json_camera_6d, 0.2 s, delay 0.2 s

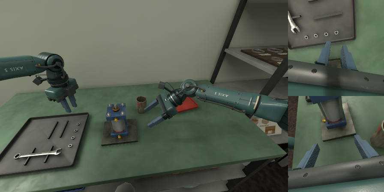R 23 91 552, -76 57 30, -13 -59 79, 85. L -326 50 554, -1 80 59, 27 -57 78, 26. Base. Camera 501, 0 -79 -61
{"right": {"position": [0.023, 0.091, 0.552], "rotation": [-0.636, -0.562, -0.529, -0.134, -0.594, 0.793], "gripper": 0.085}, "left": {"position": [-0.326, 0.050, 0.554], "rotation": [-0.964, -0.164, 0.209, 0.265, -0.570, 0.777], "gripper": 0.026}, "base": [0.000, 0.000, 0.000]}

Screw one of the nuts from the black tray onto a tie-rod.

{"right": {"position": [0.023, 0.090, 0.552], "rotation": [-0.636, -0.562, -0.529, -0.134, -0.594, 0.793], "gripper": 0.085}, "left": {"position": [-0.331, 0.106, 0.597], "rotation": [-0.956, -0.180, 0.233, 0.295, -0.569, 0.768], "gripper": 0.026}, "base": [0.000, 0.000, 0.000]}
